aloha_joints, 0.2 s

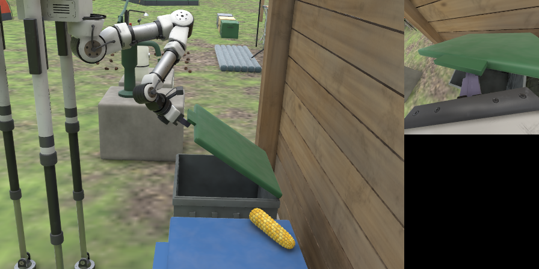R joints -29 104 124 145 133 106 -146, 596 -35 844, 64 45 -62, 48 -87 -14, 0. Torso joints 629. Camera 599 -1521 1386, 4 93 -37, 100 -2 4
[-0.514, 1.822, 2.171, 2.536, 2.325, 1.848, -2.540, 0.00, 0.629]

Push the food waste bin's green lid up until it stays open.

[-0.600, 1.906, 2.024, 2.504, 2.249, 1.791, -2.427, 0.00, 0.629]
